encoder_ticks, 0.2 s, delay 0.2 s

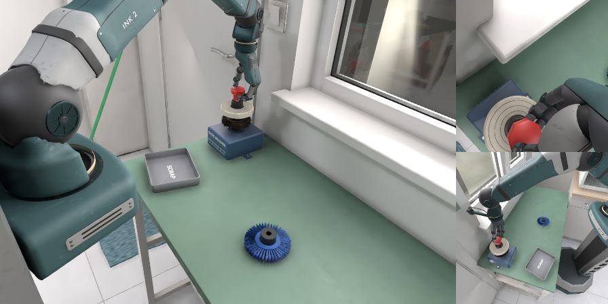R joints -7 54 65 61 110, 701 104 213, 13 59 -80, -18 -78 -60, 26, tips 16 29 123, 21 69 125, 4 70 125. Torso joints 711. Camera -122 -455 625, 68 49 -55, 60 -80 3
1969,2657,2791,2746,3296,26,16,29,123,21,69,125,4,70,125,711

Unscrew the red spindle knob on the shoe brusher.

1975,2738,2636,2818,2659,11,15,36,121,21,61,123,4,65,124,711
